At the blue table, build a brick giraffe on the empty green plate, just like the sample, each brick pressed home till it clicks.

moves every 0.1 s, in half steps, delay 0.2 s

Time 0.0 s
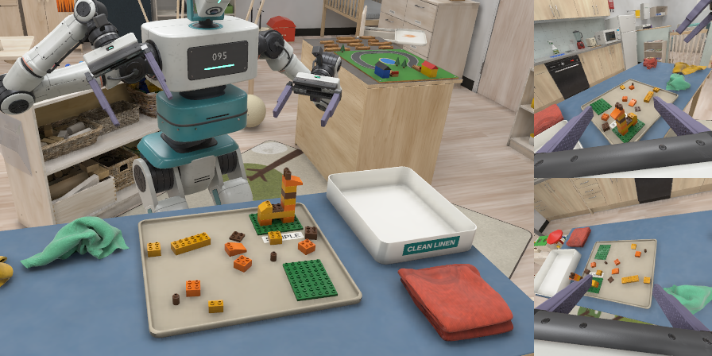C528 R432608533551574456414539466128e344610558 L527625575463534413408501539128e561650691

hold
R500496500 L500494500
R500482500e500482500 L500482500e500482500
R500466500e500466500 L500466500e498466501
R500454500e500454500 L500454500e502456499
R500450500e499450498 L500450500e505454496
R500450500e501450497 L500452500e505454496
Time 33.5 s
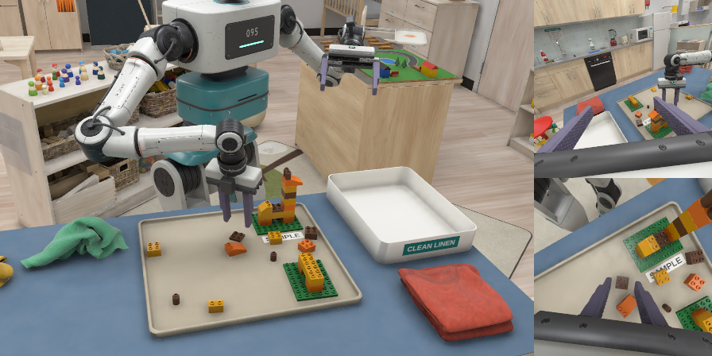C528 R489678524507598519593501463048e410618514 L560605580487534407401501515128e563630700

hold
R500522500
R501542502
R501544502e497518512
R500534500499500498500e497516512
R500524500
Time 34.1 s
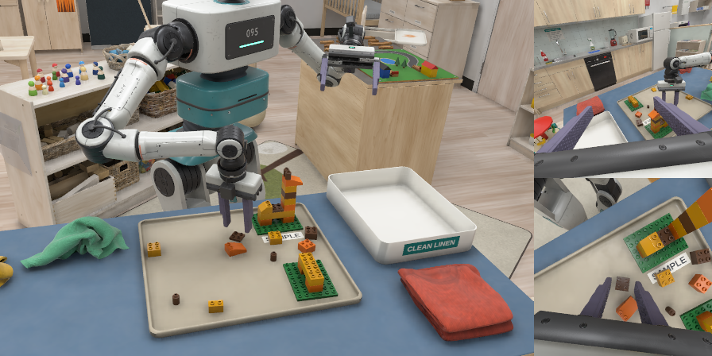C528 R489683524507598519593501463048e410620515 L560605580487534407401501515128e563630700

R500514500
R500506500
R500502500
hold
R500500500500500500460
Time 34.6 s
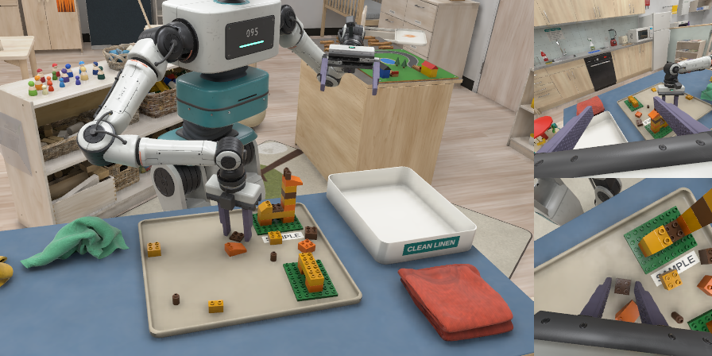C528 R489689524507598519593500463048e409622517 L560605580487534407401501515128e563630700

R500500500500500500460
R500500500500500500460
R500500500500500500463
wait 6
R504480498
R508460494500496500500
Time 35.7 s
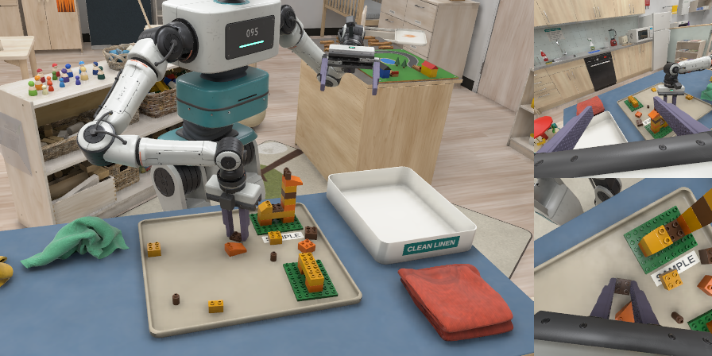C528 R489689524507598519593500463031e409622517 L560605580487534407401501515128e563630700

R521450479500490500500
R539452464500484500500
R555458452501478502500
R565464441500474500500
R570468437500474500500
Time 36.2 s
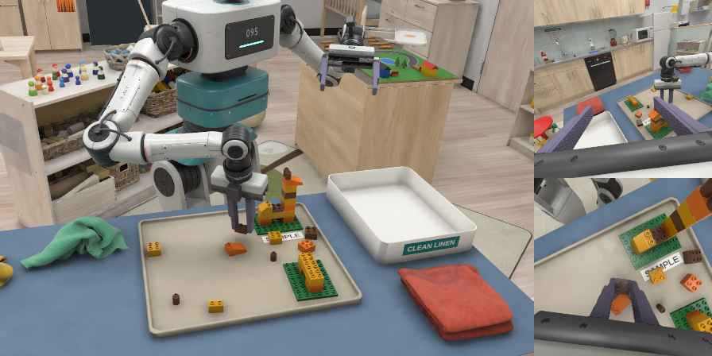C528 R494679520506598520595500469031e416621514 L560605580487534407401501515128e563630700

R571474438499472498500
R571480436497472499500e591466482
R572482433497472499500
R572484433497472499500
R571490436497472499500
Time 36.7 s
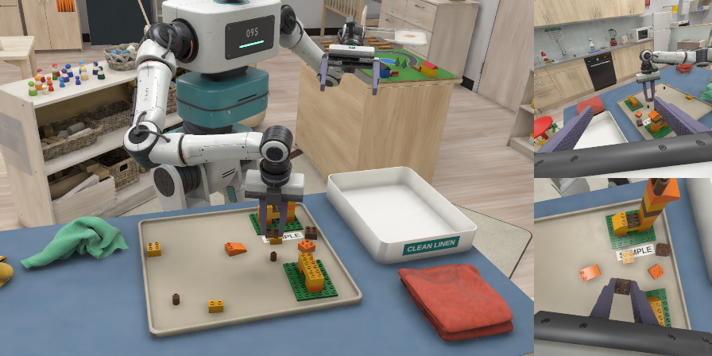C528 R513671503500598522600501495031e441617508 L560605580487534407401501515128e563630700

R563494442496476497500
R552498451496480497500
R535508466497486499500
R521516479497492499500
R510514489
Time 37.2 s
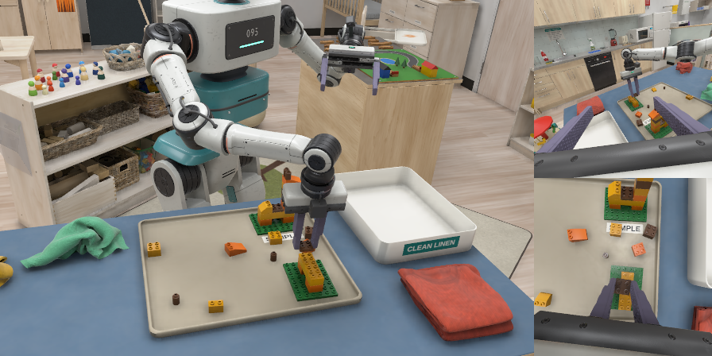C528 R530668487496598521598500519031e468604510 L560605580487534407401501515128e563630700

hold
hold
hold
hold
R500516500
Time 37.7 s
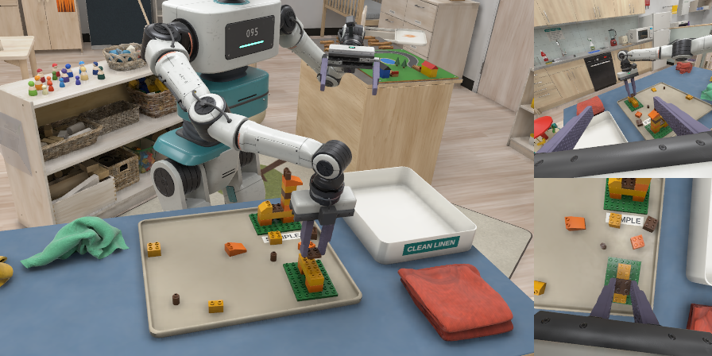C528 R533670484495598520597500523031e474602513 L560605580487534407401501515128e563630700

R498530501
R499532503
R500522500
R502514499
R502512499
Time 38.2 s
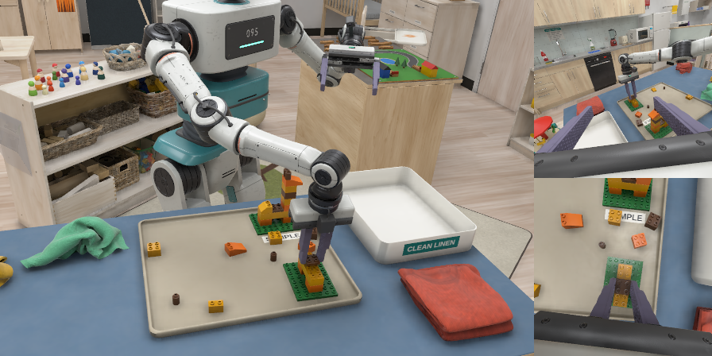C528 R533675484495598520597500523031e475604514 L560605580487534407401501515128e563630700

R500512500
R498514501499500503500
R496520500
R496520500
R496518500
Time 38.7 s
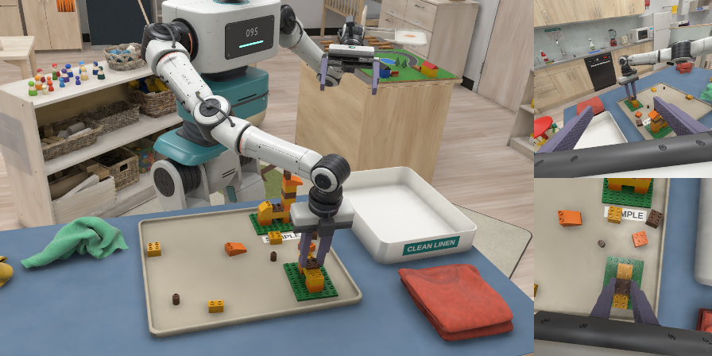C528 R533678484494598520597501523031e477604515 L560605580487534407401501515128e563630700

hold
hold
R498510501
R500502500501500502511
hold
R500500500500500500500
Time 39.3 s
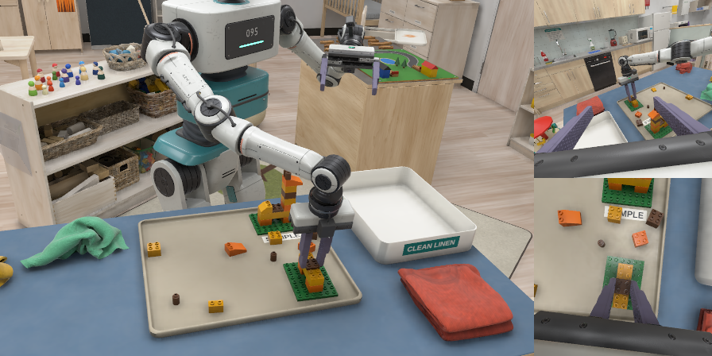C528 R533678484494598520597501523031e477604515 L560605580487534407401501515128e563630700

hold
hold
hold
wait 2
R500480500
R495464498
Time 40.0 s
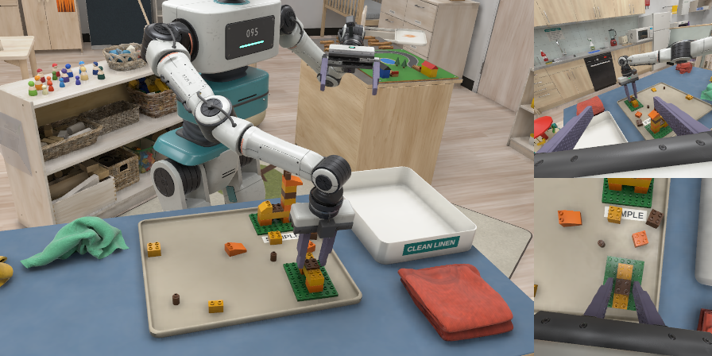C528 R533678484494598520597501523042e477603515 L560605580487534407401501515128e563630700

R472468487500502500500
R445482473500502500507
R425492462500504500500
R418498461502504499500
R417502459502504499500e433512480
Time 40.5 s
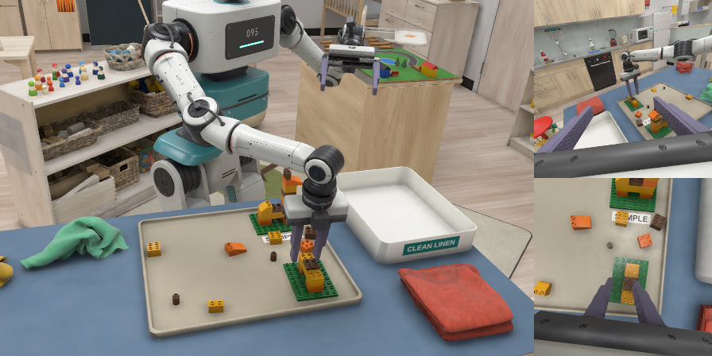C528 R527672481494598519597501522042e469604510 L560605580487534407401501515128e563630700

R416504458500504500500e438512485
R414506458501504502500
R414508458501504502500
R418508457500504500500
R420510460500504500500
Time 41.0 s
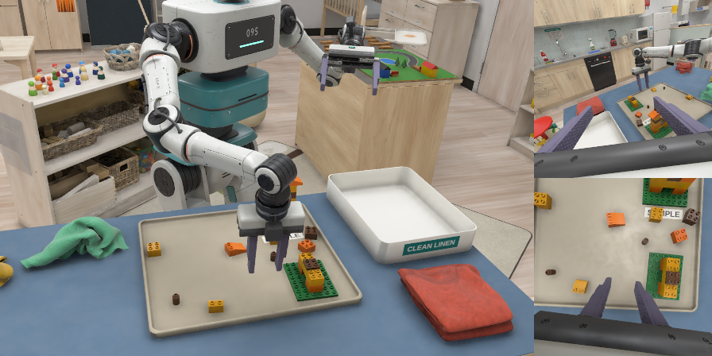C528 R504672470495598520598501518049e450606505 L560605580487534407401501515128e563630700

R430512464500504500500
R444514471
R463518482500502500500
R478520490
R491514495
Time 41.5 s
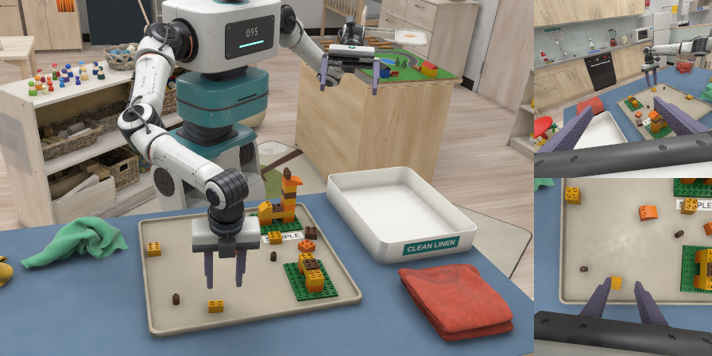C528 R484675460497598521599500515049e438605503 L560605580487534407401501515128e563630700

hold
hold
hold
R500522500
R500542500
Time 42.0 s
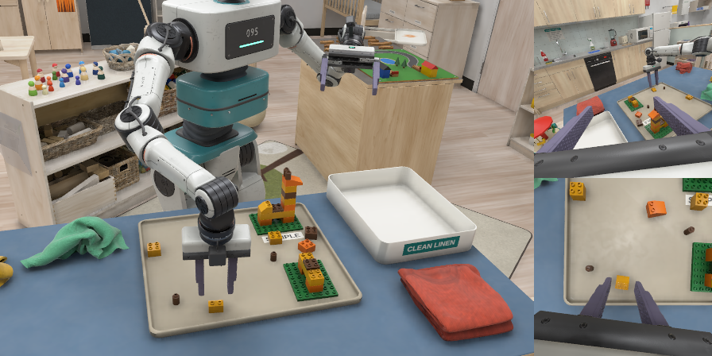C528 R481678459497598521599500514049e437606503 L560605580487534407401501515128e563630700

R500544500
R500534500
R500524500
R498516501
hold
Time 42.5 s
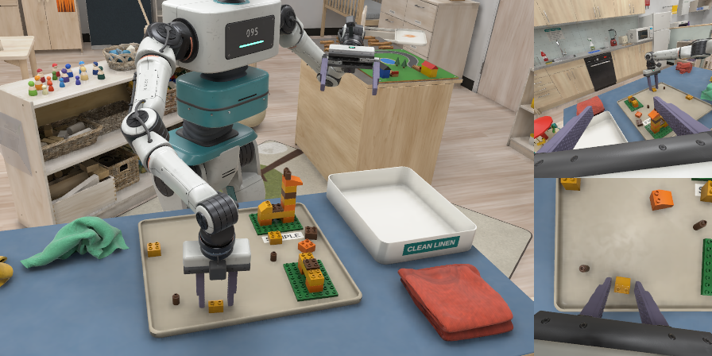C528 R481687459496598521599501514049e439608504 L560605580487534407401501515128e563630700

hold
hold
R501500497500500500460
R499500498500500500460
R500500500500500500460
hold
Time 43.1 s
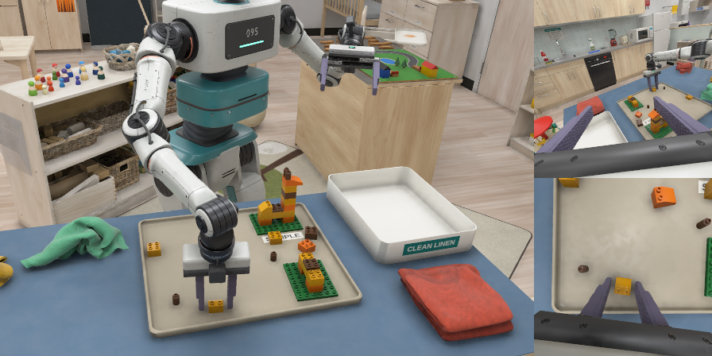C528 R481689459496598521599501514049e440609505 L560605580487534407401501515128e563630700

R500500500500500500465
hold
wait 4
R504480503500506500500
R508460503500512500500
R515460504500522500500
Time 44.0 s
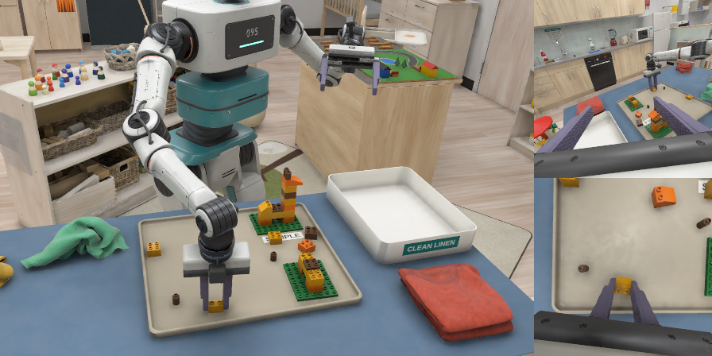C528 R481689459496598521599501514031e440609505 L560605580487534407401501515128e563630700

R521470508500532500500
R524478509500536500500
R524482509502536499500
R527486510502536499500
R526488508500536500500
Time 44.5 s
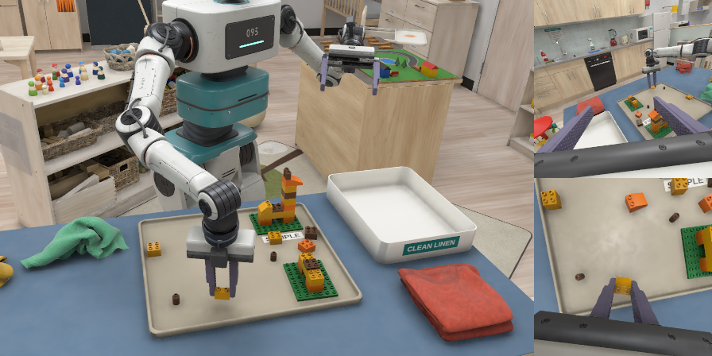C528 R485680460501598520600501491031e436607504 L560605580487534407401501515128e563630700

R524488509500536500500
R524488509500536500500
R525490506500536500500
R525492506499536498500e495512504
R524492509499536498500
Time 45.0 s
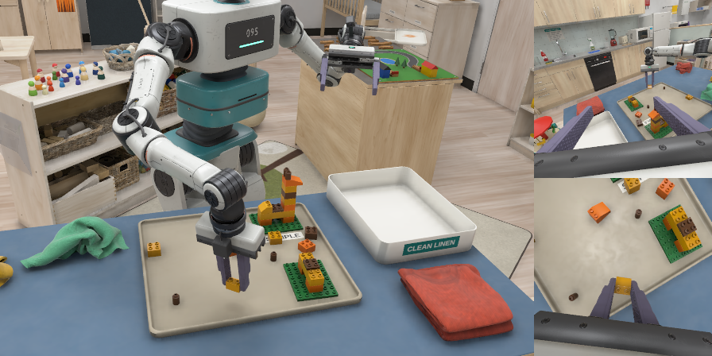C528 R492676462508598519591501458031e435608504 L560605580487534407401501515128e563630700

R524492509500536500500
R525492506502536499500
R525494506502536499500
R523494507500536500500
R523494507500536500500
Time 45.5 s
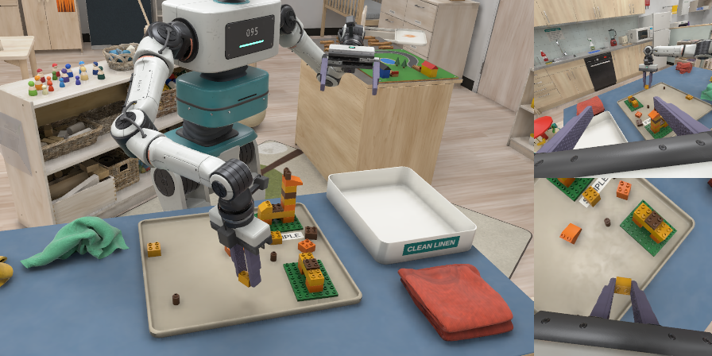C528 R499674464514598515571500429031e434610505 L560605580487534407401501515128e563630700

R523494507500536500500
R525494506500536500500
R525494506500536500500
R523494507500536500500
R520494506500536500500
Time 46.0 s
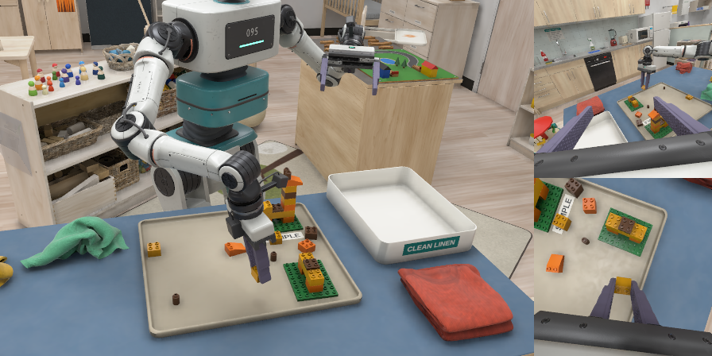C528 R506672466518598509542500409031e434611505 L560605580487534407401501515128e563630700

R522494505499536498500
R523496507499536498500
R523496507500536500500
R523496507500536500500
R522496505500536500500
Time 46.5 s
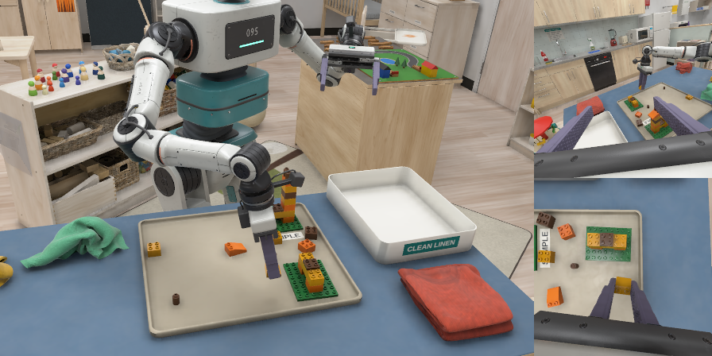C528 R511671467521598502512500401031e435613506 L560605580487534407401501515128e563630700

R520496506500536500500
R520496506500536500500
R523496507500536500500
R523496507500536500500e523512507
R521496508500536500500e526512508
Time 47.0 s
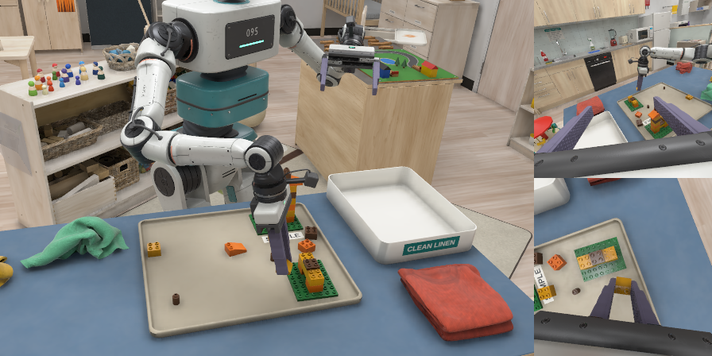C528 R518669469520598494474500403031e438615507 L560605580487534407401501515128e563630700

R520498506500536500500
R522496505500536500500
R520498506500536500500
R520498506500536500500
R521498508500536500500
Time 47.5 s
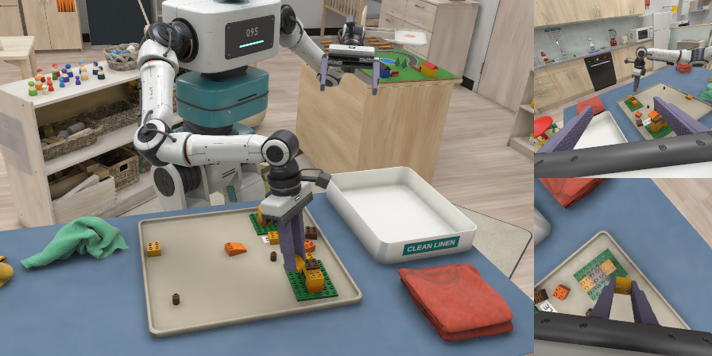C528 R523669471517598489446500416031e445617509 L560605580487534407401501515128e563630700

R521498508500536500500
R519498507500536500500
R520498506500536500500
R521498508500536500500
R519500509498536501500
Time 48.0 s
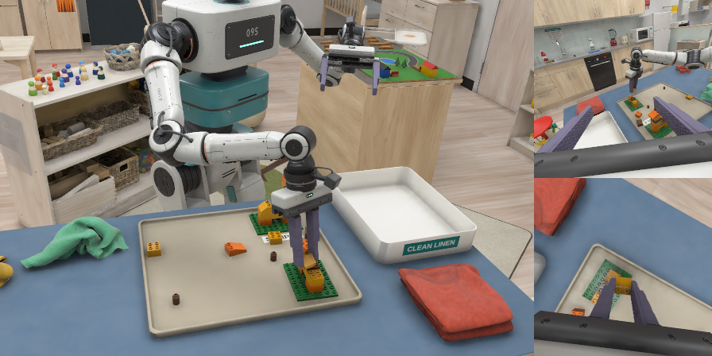C528 R530668473512598483418500443031e453617511 L560605580487534407401501515128e563630700

R519500509498534501500e529490504
R516508506500528500500e523490502
R512512503502522499500e516492501
R508510503502512499500e507496501
R503502501499504498500e500500500
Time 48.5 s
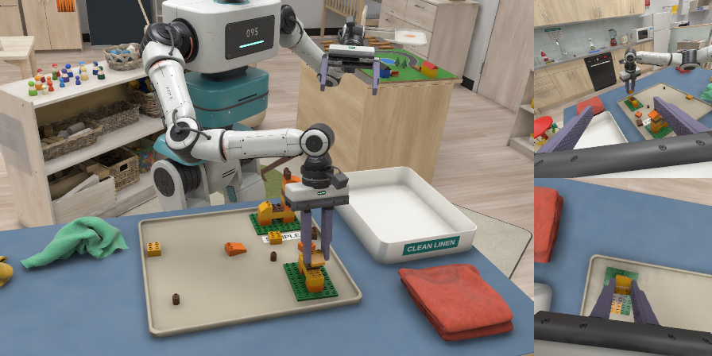C528 R535668475506598480405499470031e462616513 L560605580487534407401501515128e563630700

R500500500e497500499
hold
hold
hold
R500514500
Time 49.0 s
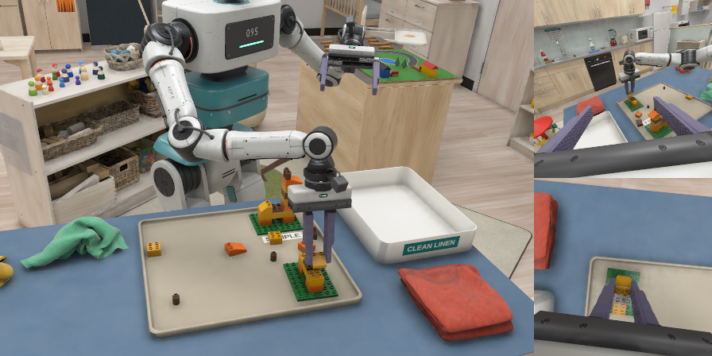C528 R536670475505598480403500477031e463615513 L560605580487534407401501515128e563630700

R499530498
R499532498
R500524500
R499512503
R499504503
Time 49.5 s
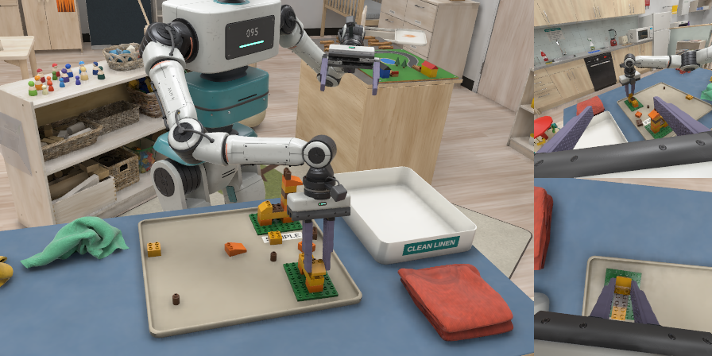C528 R536675475505598480403500477031e462617514 L560605580487534407401501515128e563630700

R499502503
R500506500
R499512498501500502500
R497518499
R496524500501500502500
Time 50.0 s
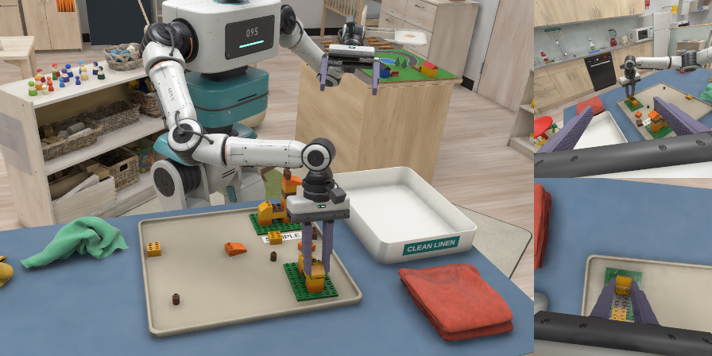C528 R536676475505598480403500477031e462618514 L560605580487534407401501515128e563630700

R496528500
hold
R496528500504500503500
hold
hold
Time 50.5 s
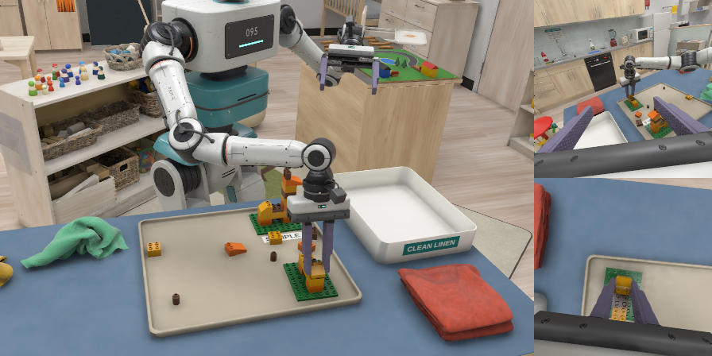C528 R536676475504598479403500477031e463618514 L559605580487534407401501515128e563630700

R498512501501500502500
R500500500500500500500
R502496499
R501494497
R499496498
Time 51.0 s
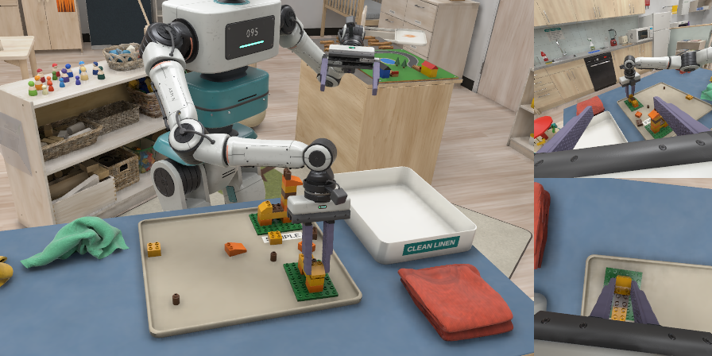C528 R536677475504598480403499477031e463617514 L560605580487534407401501515128e563630700

hold
R498502501
R499502503
R501504502
R500506500
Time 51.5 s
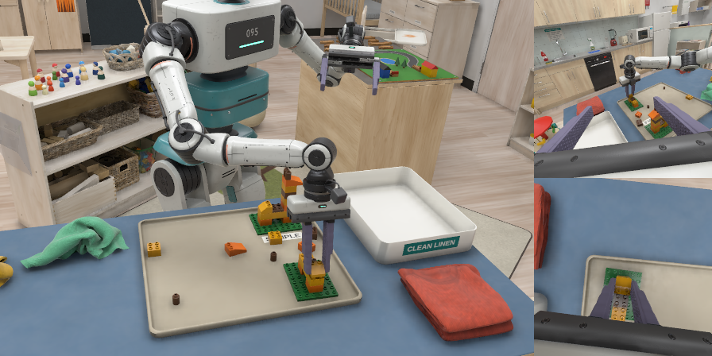C528 R536676475504598480403499477031e463617514 L560605580487534407401501515128e563630700

R498512501
R496516500
R496522500503500501500
R496528500504500503500
hold
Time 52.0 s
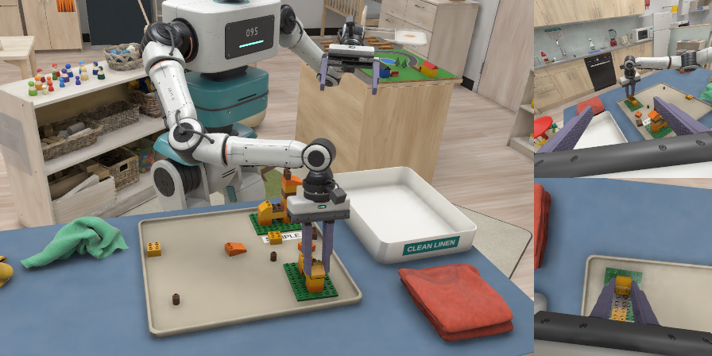C528 R536677475505598480403500477031e462617514 L560605580487534407401501515128e563630700

hold
R494528501
hold
R496526500
R498512501501500502500
R500500500
R502494499
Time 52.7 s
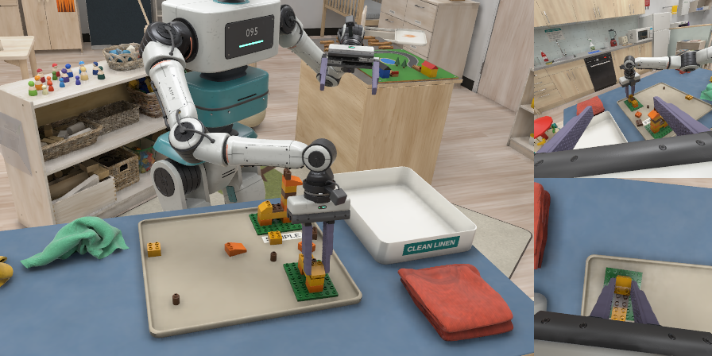C528 R536677475504598480403499477031e463617514 L559605580487534407401501515128e563630700

R501492497501498497500
R500496500
R498504501500500500500
hold
hold
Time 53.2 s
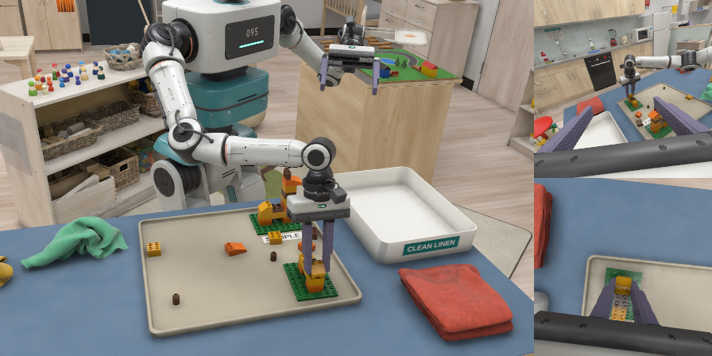C528 R536676475505598481403500476031e462617514 L560605580487534407401501515128e563630700

R500502500
R498506501
R498512501
R497516499501500502500
R496522500
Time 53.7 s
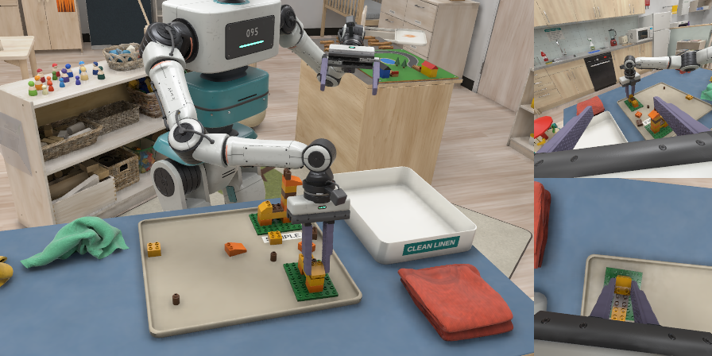C528 R536677475505598480403500477031e462617514 L560605580487534407401501515128e563630700

R496526500
R496528500
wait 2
R498512501
R500500500
R499494498502500499500
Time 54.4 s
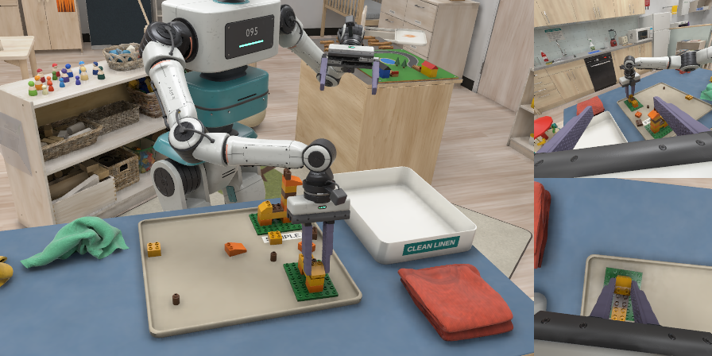C528 R536677475504598480403500477031e463617514 L559605580487534407401501515128e563630700

R499492498
R499496498
R500502500
R500504500
R499504503
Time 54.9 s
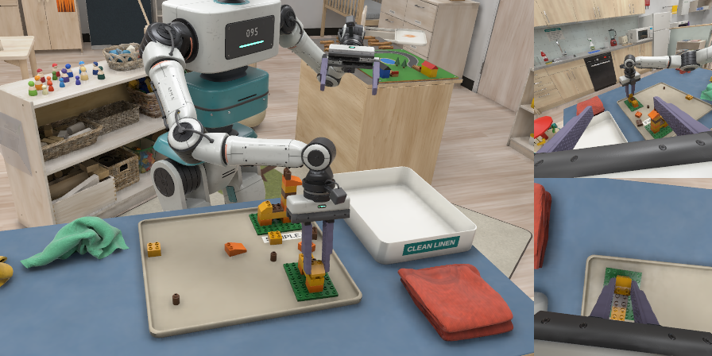C528 R536676475505598481403500477031e462617513 L560605580487534407401501515128e563630700

R499504503
R500506500
R499510498
R497516499501500502500
R496520500
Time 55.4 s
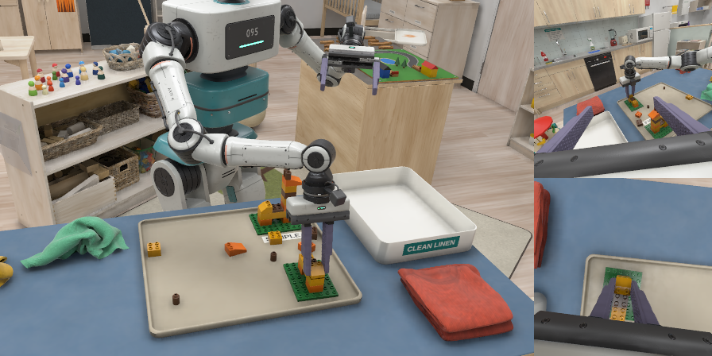C528 R536677475505598481403500477031e462617514 L560605580487534407401501515128e563630700

R496522500
R496520500
R496520500504500503500
hold
hold
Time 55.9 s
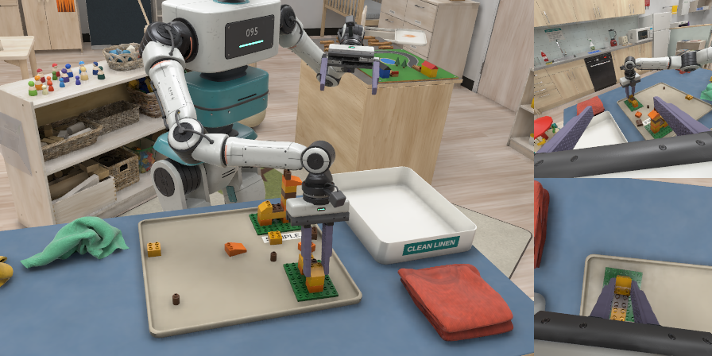C528 R536678475505598480403500477031e462617514 L560605580487534407401501515128e563630700

R498510501501500502500
R501502502501500502511
R501500502
hold
R500500500500500500500
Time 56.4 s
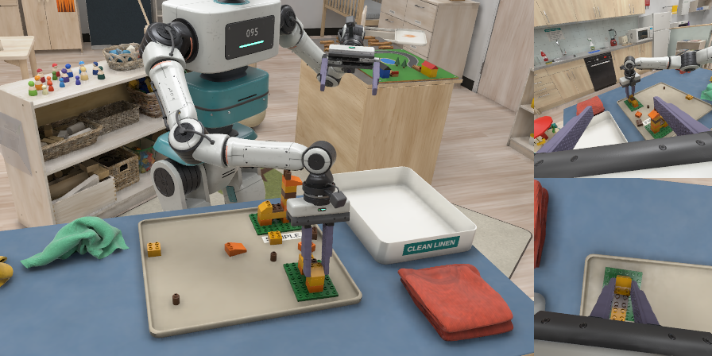C528 R536678475504598481403499477031e463617514 L560605580487534407401501515128e563630700

hold
hold
hold
R500480500500498500500
R499462503498496501500
R500466509495484498500e485502496
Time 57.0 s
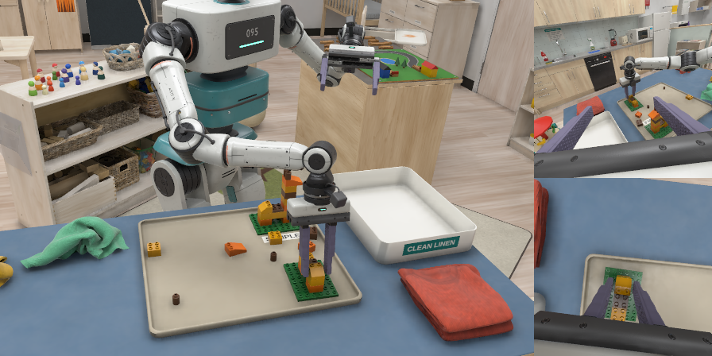C528 R536678475504598481403499477042e463617514 L560605580487534407401501515128e563630700

R500484515489472496500
R500496515489468496500
R500498515489468496507
R501498517489468494500
R500498520490466493500
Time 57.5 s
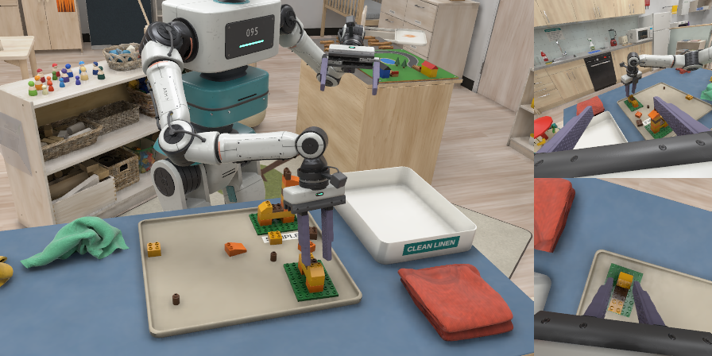C528 R536671478511596475410499457042e457618512 L560605580487534407401501515128e563630700

R500498520492466493500
R502498519492468493500
R502498519491468491500
R502500519491466491500
R500500520493466490500
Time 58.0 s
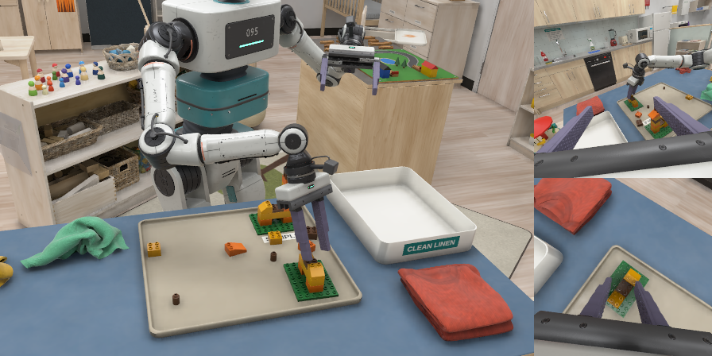C528 R536670483526592472428499431049e446620511 L560605580487534407401501515128e563630700

R503500521493468490500
R503500521493468490500
R501500522495468489500
R501498522496468486500
R502500523497466488500
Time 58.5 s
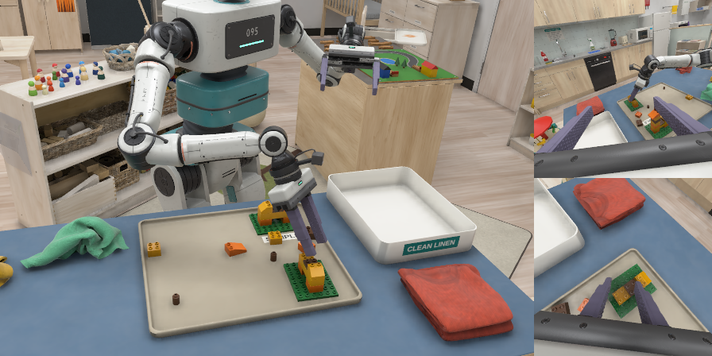C528 R537670489543587476453499412049e435620510 L560605580487534407401501515128e563630700

R502500523497466488500
R502500523499466487500
R500500524499466487500
R500500524499468487500
R500500524500468487500
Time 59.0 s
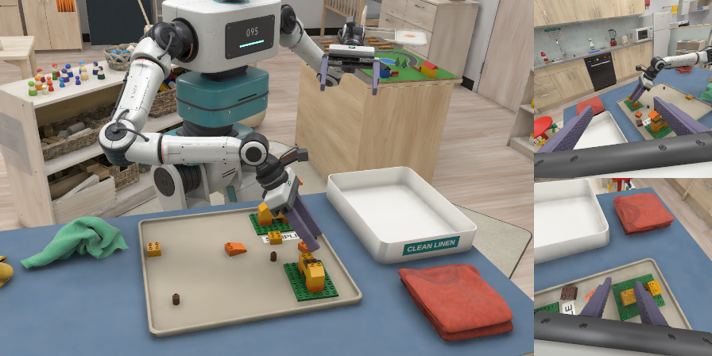C528 R537670496558581490484500401049e424618510 L560605580487534407401501515128e563630700

R498500525500468487500
R498500525501466488500
R498502525503466488500
R498500525503466488500
R497502528503466488500
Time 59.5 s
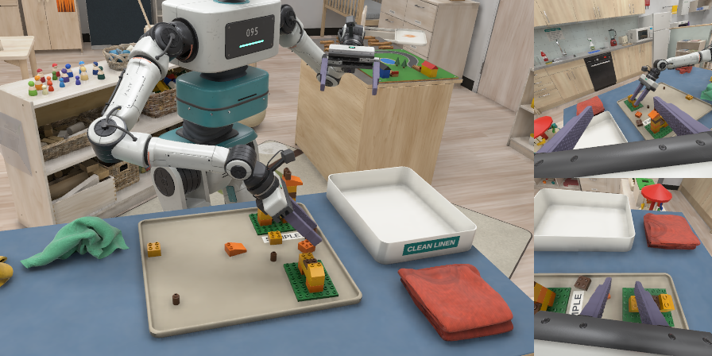C528 R537670502567574508512500401049e418616510 L560605580487534407401501515128e563630700

R498502529505466487500
R497502528506468489500
R495504527506468489500
R495506527506468489500
R496512524505472491500
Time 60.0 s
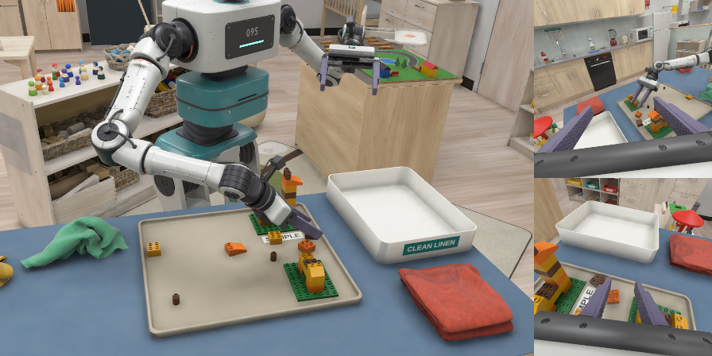C528 R536671510569564535544501410049e419619512 L560605580487534407401501515128e563630700

R497514517504478494500
R498510510503488496500
hold
hold
hold
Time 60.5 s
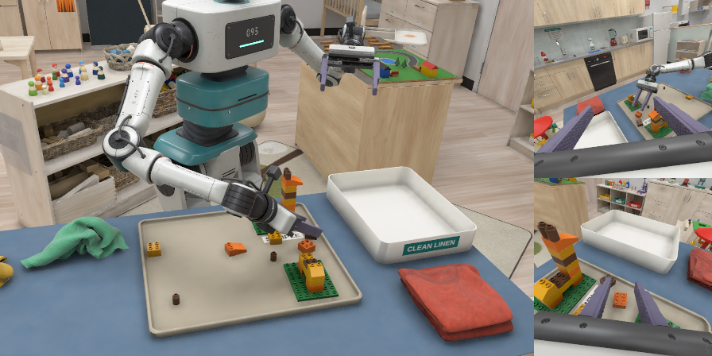C528 R535673514565557550561501421049e425623513 L560605580487534407401501515128e563630700

hold
hold
R499502498
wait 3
R500522500500498500500
R500542500
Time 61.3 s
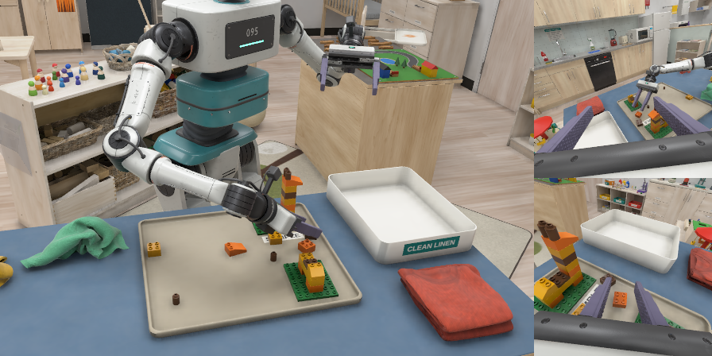C528 R535674514564558550561501421049e425623513 L560605580487534407401501515128e563630700

R501544502
R503536501
R500524500
R500514500
R499506498
